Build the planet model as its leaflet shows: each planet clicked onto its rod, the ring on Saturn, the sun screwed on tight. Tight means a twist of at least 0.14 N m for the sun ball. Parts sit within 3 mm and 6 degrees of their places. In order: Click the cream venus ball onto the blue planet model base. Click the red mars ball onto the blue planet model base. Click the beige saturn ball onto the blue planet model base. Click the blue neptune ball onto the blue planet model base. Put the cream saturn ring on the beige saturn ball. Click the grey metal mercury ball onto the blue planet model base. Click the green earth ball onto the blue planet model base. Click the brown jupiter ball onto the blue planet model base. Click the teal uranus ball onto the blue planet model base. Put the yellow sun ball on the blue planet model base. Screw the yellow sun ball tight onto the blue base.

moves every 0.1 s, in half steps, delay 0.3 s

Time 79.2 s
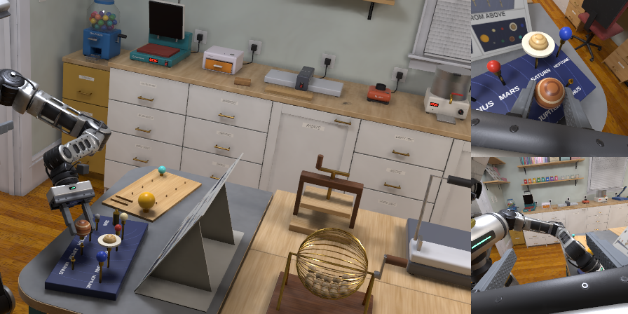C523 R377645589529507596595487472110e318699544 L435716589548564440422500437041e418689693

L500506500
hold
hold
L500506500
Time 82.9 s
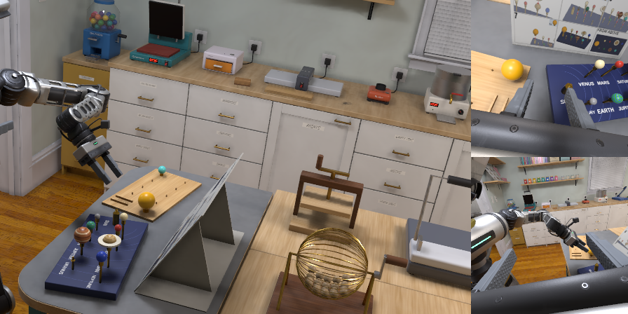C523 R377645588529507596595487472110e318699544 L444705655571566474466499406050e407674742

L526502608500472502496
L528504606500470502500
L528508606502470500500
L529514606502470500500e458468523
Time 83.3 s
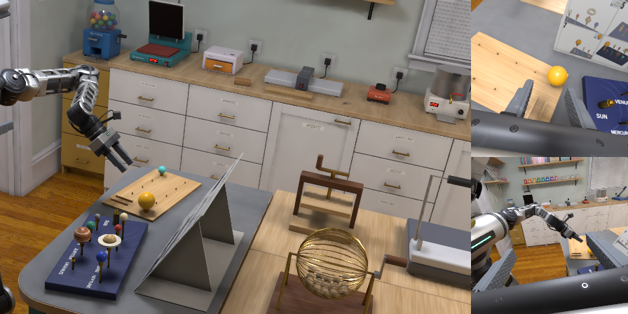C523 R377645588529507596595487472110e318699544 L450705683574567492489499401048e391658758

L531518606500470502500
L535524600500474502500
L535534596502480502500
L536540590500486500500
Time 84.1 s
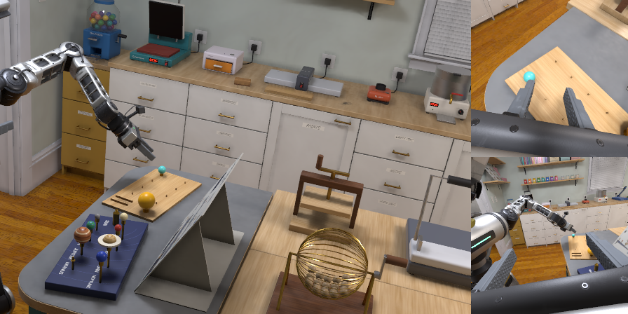C523 R377645588529507596595487472110e318699544 L464714725571568518525500403046e380648763

hold
L500500500
hold
L500504500
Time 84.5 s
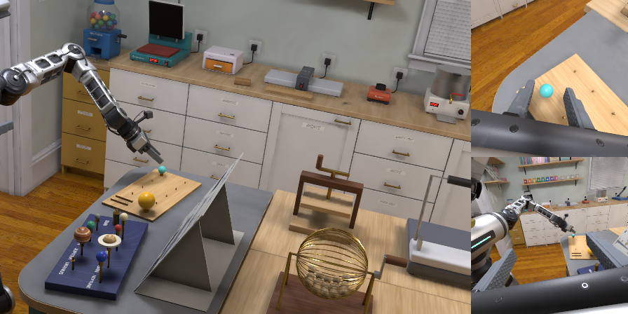C523 R377645589529507596595487472110e318699544 L468721735570568523531500405046e381649763

L508524503
L516546505
L516548505
L510538503
L506526502
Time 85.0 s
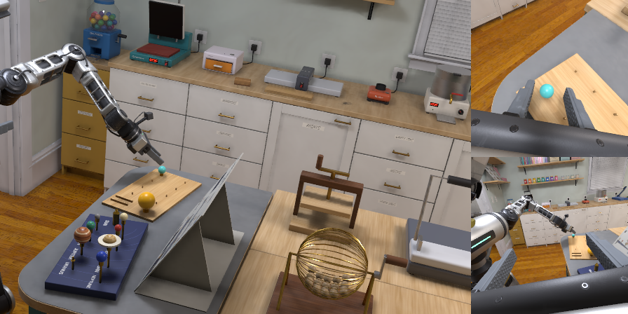C523 R377645588529507596595487472110e318699544 L470724735570568523531500405046e384652762

L506520502
hold
hold
hold
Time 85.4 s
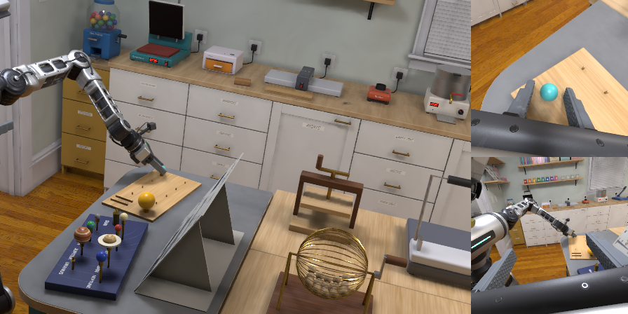C523 R377645588529507596595487472110e318699544 L472732736570568523531500405046e387655761

L500500500500500500469
hold
hold
hold
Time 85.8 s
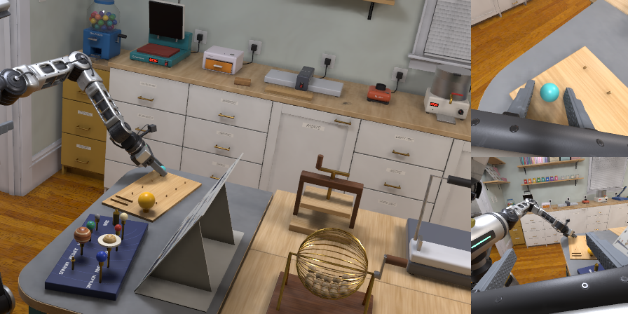C523 R377645588529507596595487472110e318699544 L472733736570568523531500405045e387655761

L500492500
L500478500
L500464496
L497458490500502500500
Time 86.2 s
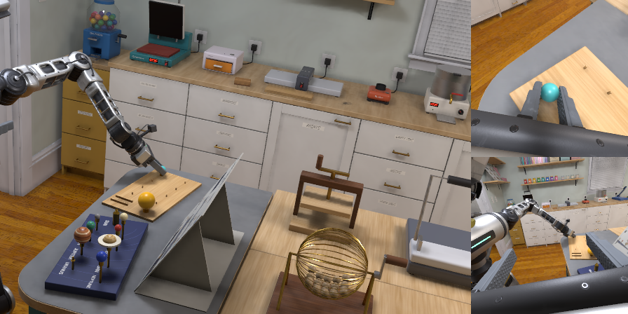C523 R377645588529507596595487472110e318699544 L472733736570568523531500405025e387655761

L494446478500504500500
L492428467500506500500
L489414455500508500500
L488410449502508500500
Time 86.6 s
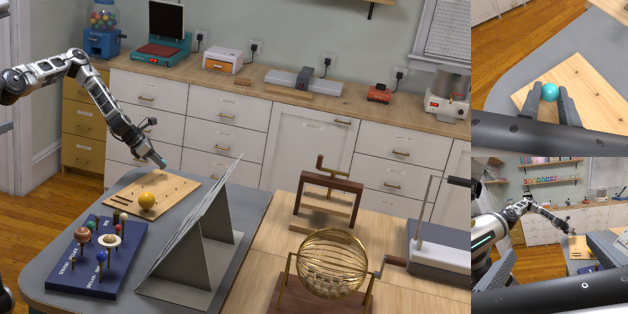C523 R377645589529507596595487472110e318699544 L472723734570568521529500404025e384651762

L486414441500508500500
L483424427500508500500
L480438415500512500500
L479452405500516500500
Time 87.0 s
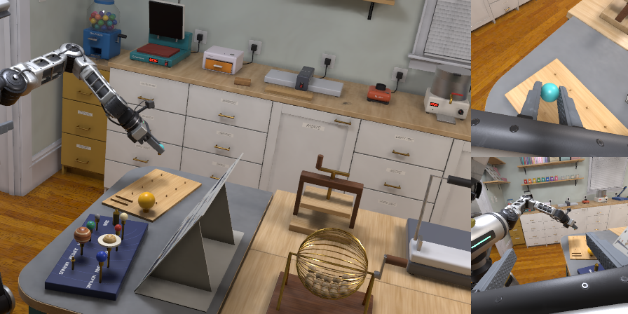C523 R377645589529507596595487472110e318699544 L469706724571568518524500403025e381649763

L477466399500520500500
L474480394500522500500
L474488392500522500500
L474494392500520500500
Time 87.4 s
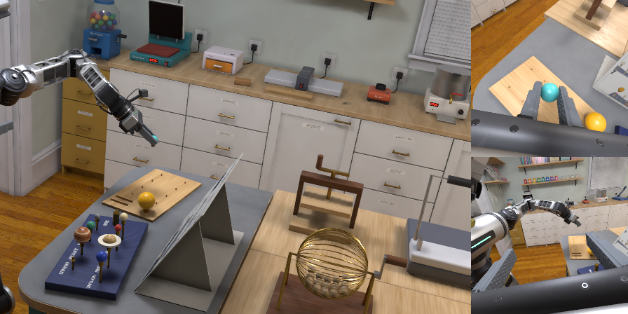C523 R377645589529507596595487472110e318699544 L465693705573568510514500401025e386653761

L474500392500520500500
L474500392500520500500e561548432
L474500392500520500500e559538422
L474500392500518500500
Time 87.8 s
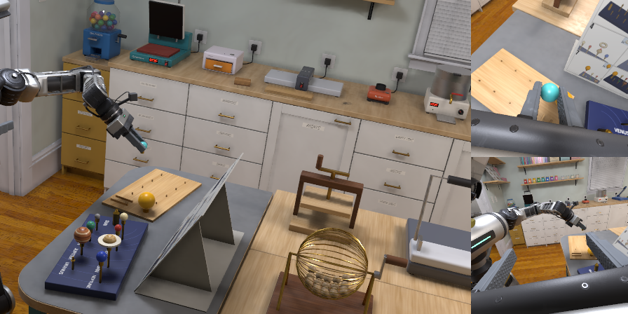C523 R377645589529507596595487472110e318699544 L459691681573568499498500400025e399664752

L472500392498518500500
L472500392498520500500
L472500392500520498500
L472500392500520498500
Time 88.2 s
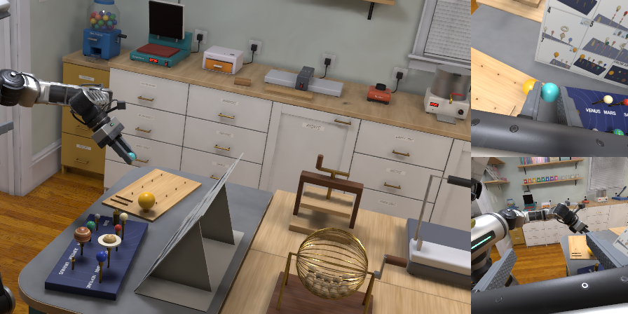C523 R377645589529507596595487472110e318699544 L453691656572568488483500401025e412673735

L472502392500520500500
L472502392498520500500e516492417
L470508392498520500500e513482423
L471516394500520500500e505492423
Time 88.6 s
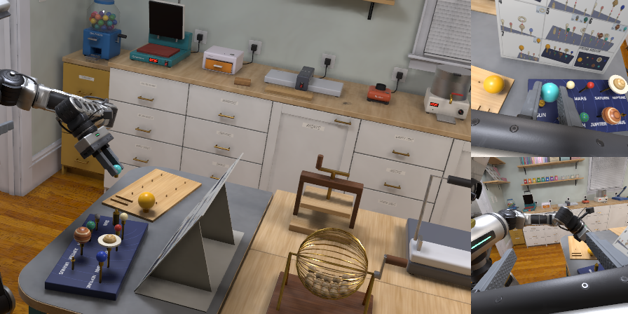C523 R377645588529507596595487472110e318699544 L447691632570568477469501405025e420679714

L473526396500520500500
L473534398498520500500
L473544404498516500500
L475552407498512500500
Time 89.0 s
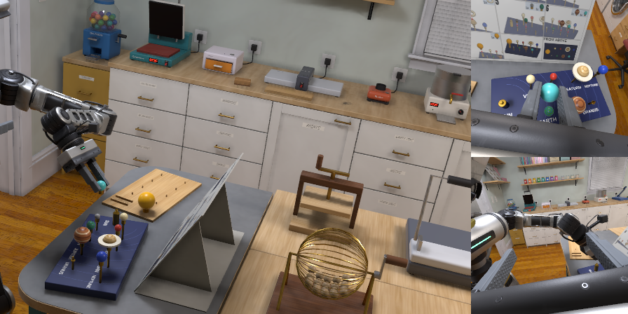C523 R377645589529507596595487472110e318699544 L441693608566568467455501411025e422677695

L478558413500510500500
L478564421500508500500
L481560435498508500500e483504455
L489546455e492492470
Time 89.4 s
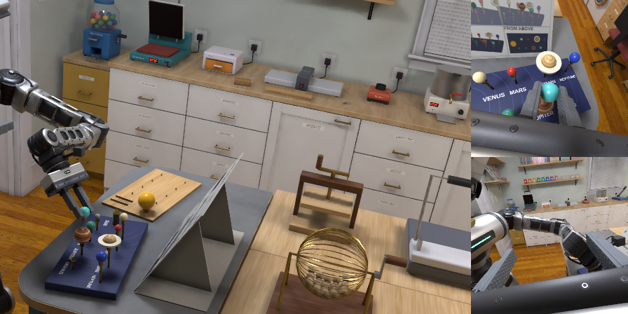C523 R377645589529507596595487472110e318699544 L435705585562568460445501417025e418682675

L496526476498504502500
L497512492500502502500
hold
hold
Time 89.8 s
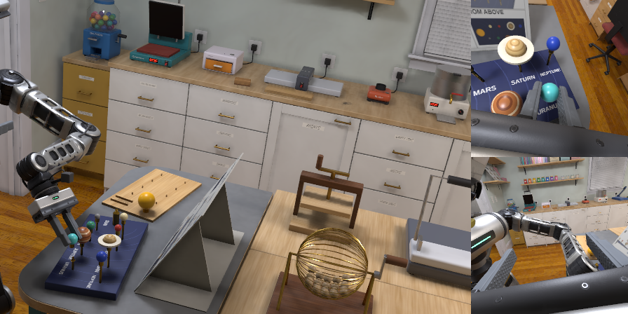C523 R377645588529507596595487472110e318699544 L432715574560567457441500419025e415682668

hold
L510510495
L515520491
L510520493
L502516498
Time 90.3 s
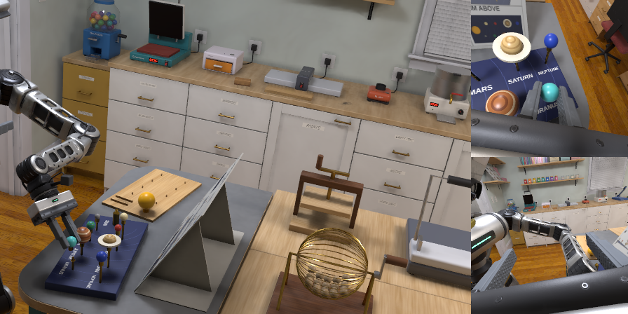C523 R377645588529507596595487472110e318699544 L432715574560568457441500419025e415683667

L500514500
L500512500e502494500
hold
L500502500
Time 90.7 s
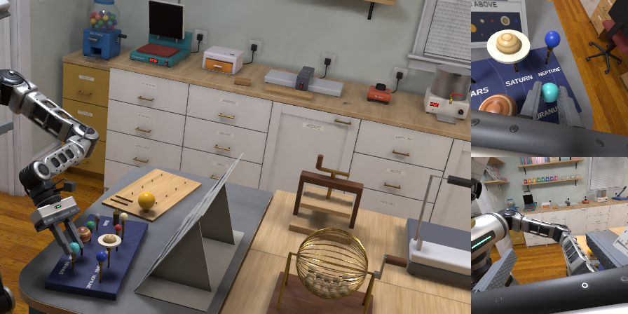C523 R377645589529507596595487472110e318699544 L434720572560568457441500419025e414684667

hold
L500500500
L500500500
L500506500
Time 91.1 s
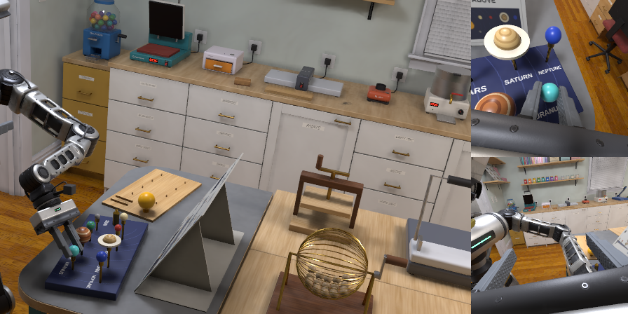C523 R377645588529507596595487472110e318699544 L434721572560568457441500419025e414683667

L500512500
L500516500
L500520500
L500524500
L500528500
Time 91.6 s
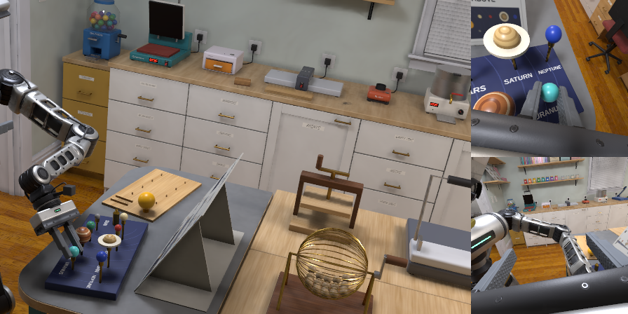C523 R377645589529507596595487472110e318699544 L434721572560567456441500419025e414684667

hold
hold
L500514500
L500502500504500504510
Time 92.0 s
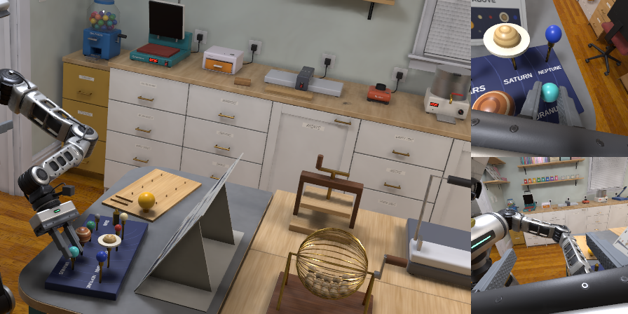C523 R376645589529507596595487472110e318699544 L434722572561566456441500419025e414684667

L500498500
hold
hold
L500498500
L496484504
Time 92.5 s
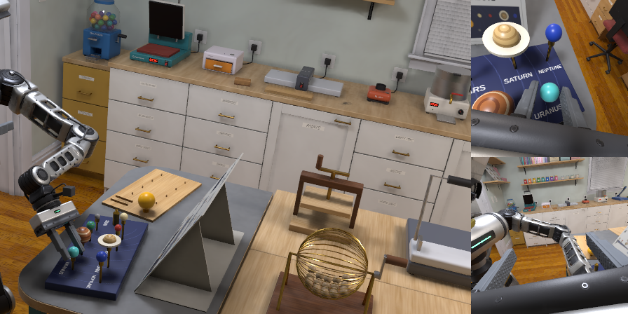C523 R377645588529507596595487472110e318699544 L434721572560567457441500419035e414684667

L493466509
L495458516500498502500
L502456528500494506500
L513456547501490510500
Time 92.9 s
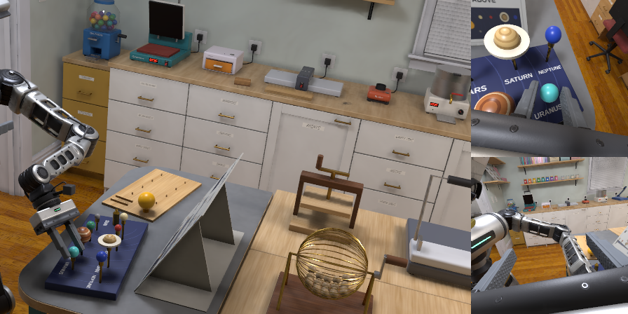C523 R377645588529507596595487472110e318699544 L433719573560568457441500419035e415682667

L525458566503486514503
L531470576503484516500
L531484576503484516508
L529494572505480520500
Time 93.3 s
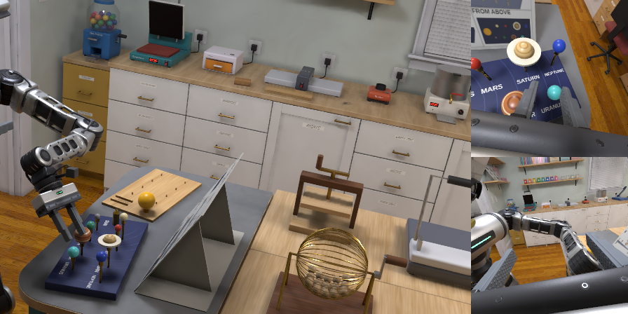C523 R377645588529507596595487472110e318699544 L434710579559570460445498417035e417679672

L525498568506476524513
L525500570504476524500
L527500574504476524506e507492544
L530502580506476524500e507486550
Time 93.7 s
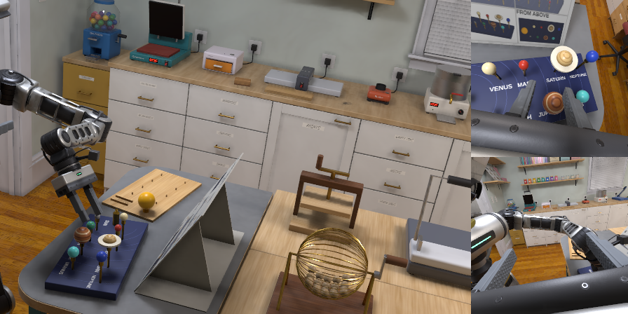C523 R377645589529507596595487472110e318699544 L441706596554579469457494410043e421677683

L532502584506476524505e504494554
L532502586506474526500e502494550
L532504588506474526506e500494550
L530504584504476524500
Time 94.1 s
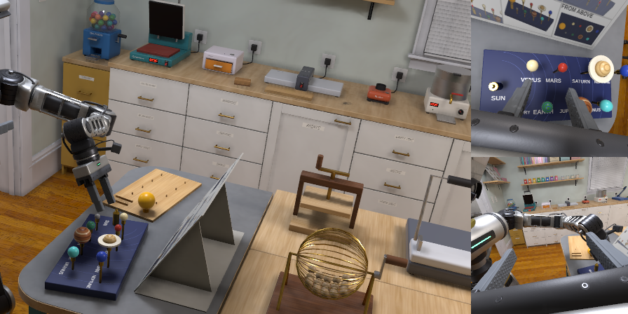C523 R377645589529507596595487472110e318699544 L446706612543588480476490403054e423675693

L528506580504476524505
L527506576506476524500
L525510572506476524504
L525512572506478522500
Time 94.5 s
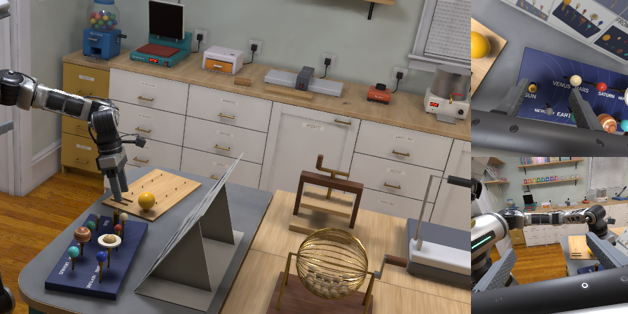C523 R377645588529507596595487472110e318699544 L453706632528596490496491400065e422675704

L527516576503480520500
L530522580503484516500
L532528578503488512500
L526528562503490508500
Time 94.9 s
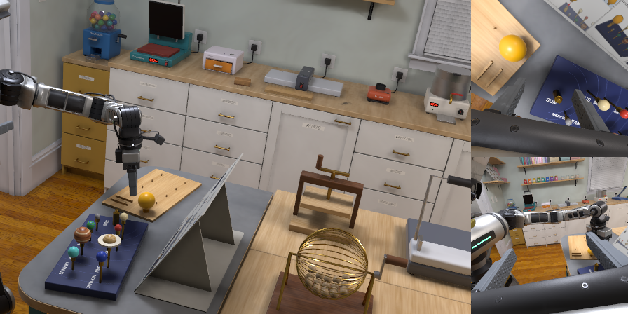C523 R377645588529507596595487472110e318699544 L460709650510599498518496402074e421674714

L517524543502494506500
L508512522500496504500
L503504508
L500500502
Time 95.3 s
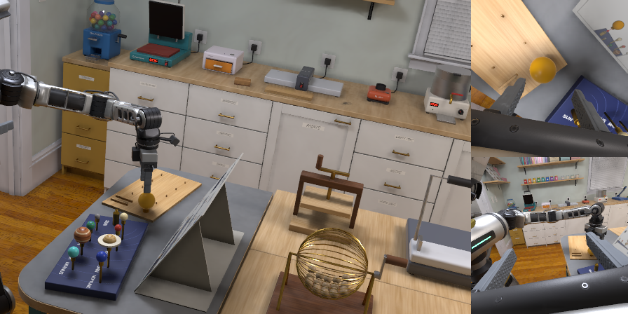C523 R377645589529507596595487472110e318699544 L465714664502600499526499403074e419674719

hold
L500504500
L500522500
L500542500
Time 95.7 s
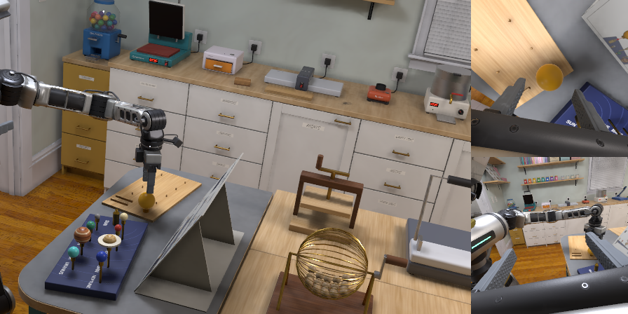C523 R377645588529507596595487472110e318699544 L466715667500600499528500404074e419674720

L500552500
L500550498
L500538498
L500526500
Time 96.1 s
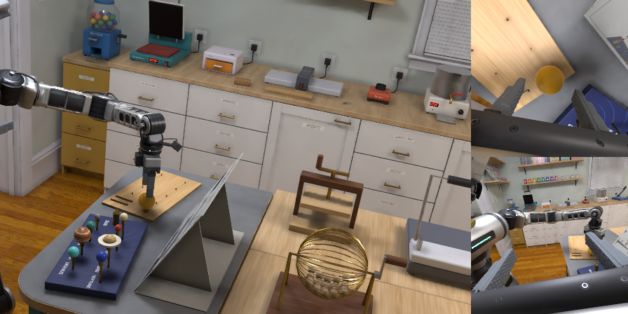C523 R377645588529507596595487472110e318699544 L466720667500600500528500404074e418676721

L500518500
L500514500
L500508500
hold
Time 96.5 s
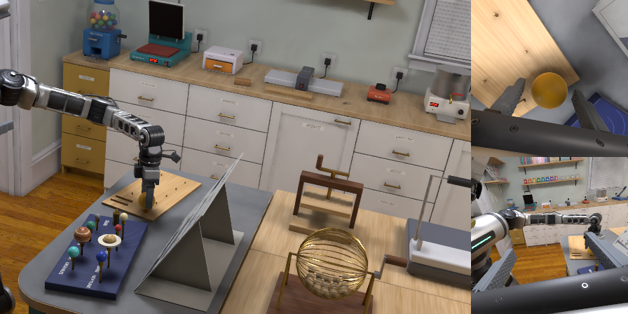C523 R377645588529507596595487472110e318699544 L466729667500600500528500404074e418679721

hold
L500500500500500500469
hold
hold
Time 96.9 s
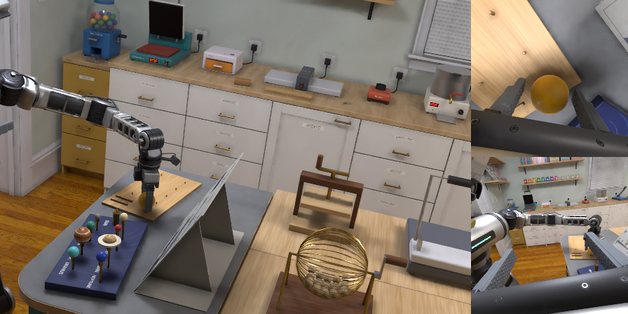C523 R377645588529507596595487472110e318699544 L466731667500600500528500404074e417680721

hold
L500496500
L500484500
L500472498
L500464498500498500500
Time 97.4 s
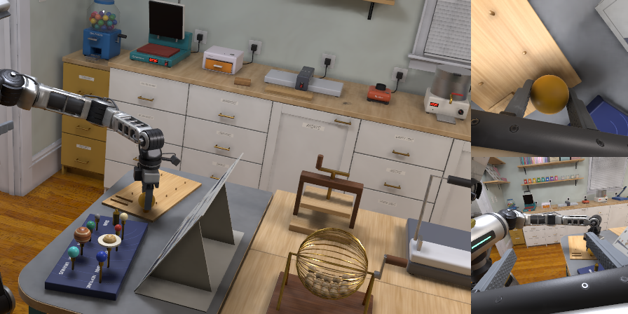C523 R377645588529507596595487472110e318699544 L466731667500600500528500404051e417680721

L498456496502496500500
L495438488500492500500
L489424481500486500500
L482430471500478500500
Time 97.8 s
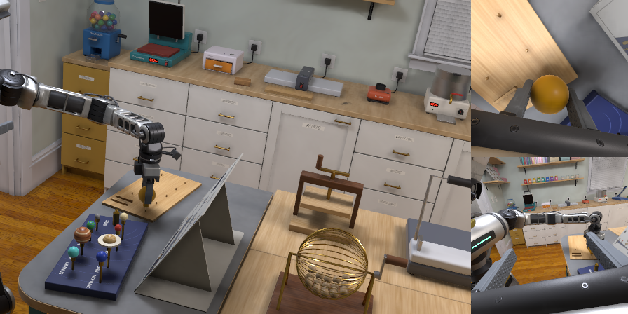C523 R377645588529507596595487472110e318699544 L466725667500600500529500404051e418678720

L479448463500474500500e512478475
L482468465500470502500e509478481
L484484471500468502500e507476487
L484492473500466500500e505482490
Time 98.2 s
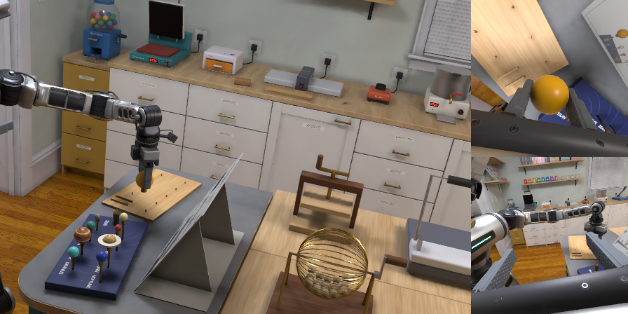C523 R377645588529507596595487472110e318699544 L463709661500600500543500410051e420672717

L484494473500466500500
L482496469500466500500
L482498467500466500500
L482500467500466500500e505494482
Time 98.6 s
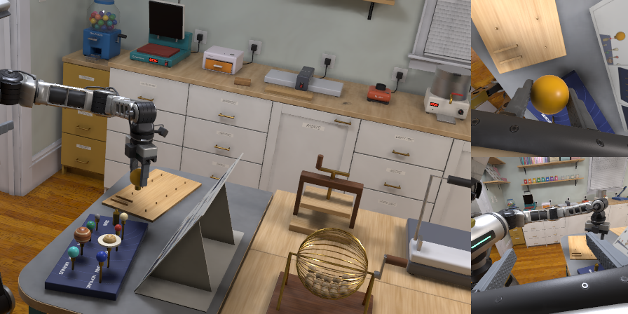C523 R377645589529507596595487472110e318699544 L459706655500600500563500422051e421669714

L484500469500466500500e503488488
L484500471498464500500e505490484
L484502471500464500500
L480504467500468500500
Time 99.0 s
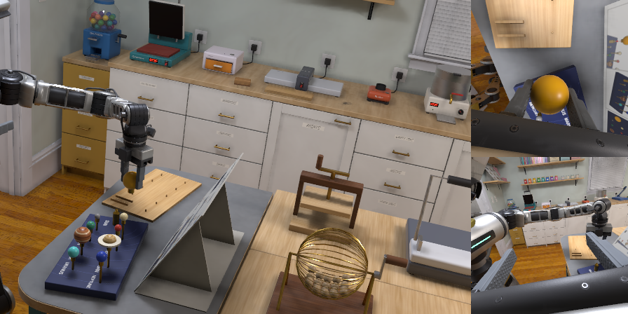C523 R377645589529507596595487472110e318699544 L455706648500600500581500441051e422669710

L477504463500470500500
L479506461500474500500
L482508465500480500500
L488506479
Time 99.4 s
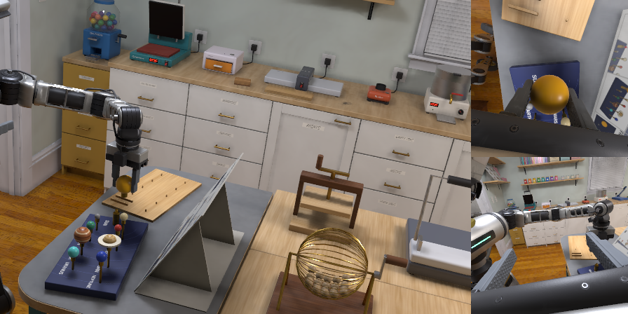C523 R377645588529507596595487472110e318699544 L451707641500600500593500464051e423668706

L495502492498496500500
hold
L500500502500500500500
L500502500
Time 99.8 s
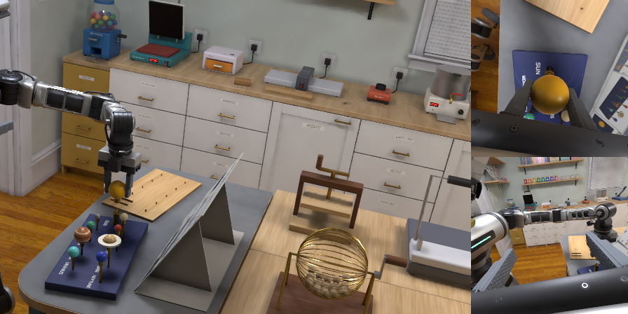C523 R377645588529507596595487472110e318699544 L448708635500600500597500476051e424669701

L500514500
L500526500
L500526502
L500520502
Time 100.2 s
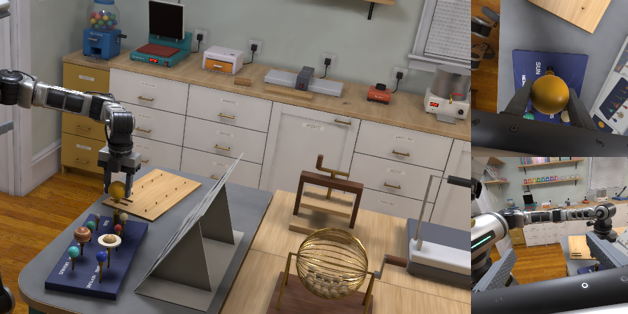C523 R377645588529507596595487472110e318699544 L448709635500600500597500476051e424669701

L502514500
L502512500
L500512500
L498510500
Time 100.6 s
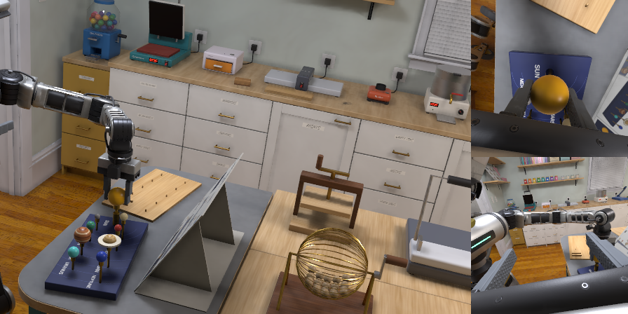C523 R377645589529507596595487472110e318699544 L448714635500600500597500476051e423672702

hold
L500502500
hold
hold
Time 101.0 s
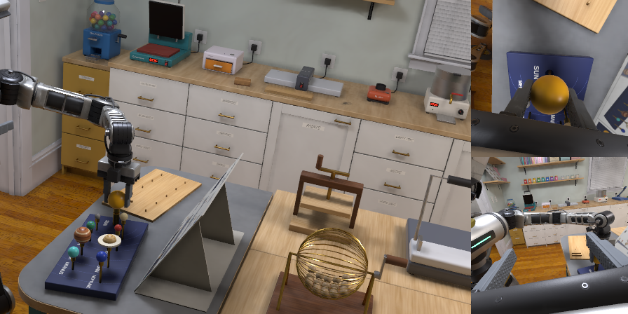C523 R377645588529507596595487472110e318699544 L448716635500600500597500476051e423673702

L500502500500544500500
L500502500500590500500
L500502500500606500500
L500502500500606500500
L500502500500606500500
L500502500500606500500
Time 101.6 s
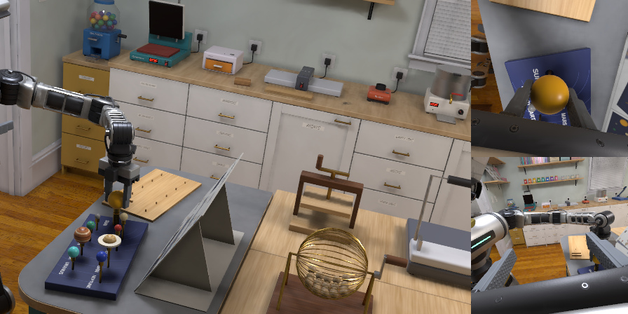C523 R377645589529507596595487472110e318699544 L448716635500600500578500437051e423672702

L500502500500606500500
L500502500500606500500
L500502500500606500500
L500502500500606500500
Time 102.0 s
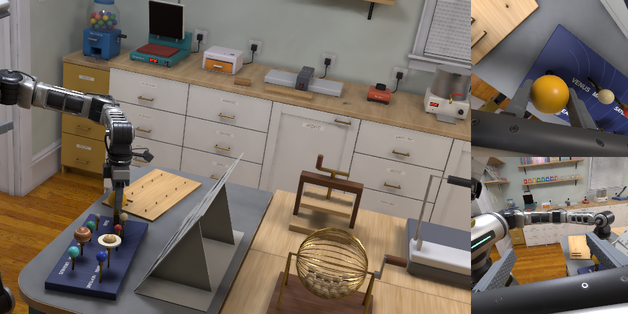C523 R377645589529507596595487472110e318699544 L448716635500600500508500400051e423670702

L500502500500606500500
L500502498500608498500
L500502498500608498500
L500502498500606500500
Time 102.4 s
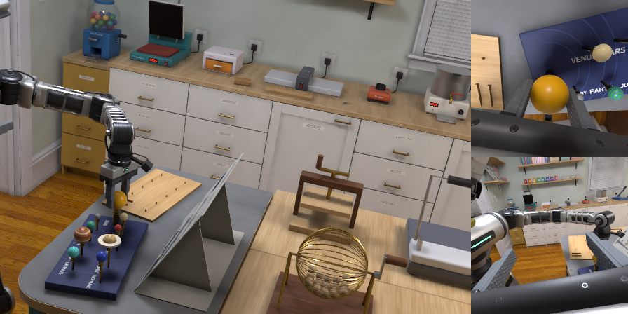C523 R377645589529507596595487472110e318699544 L448716635500600500441500419051e423670702

L500502498500606500500
L500502498500606498500
L500502498500606500500
L500502498500606500500
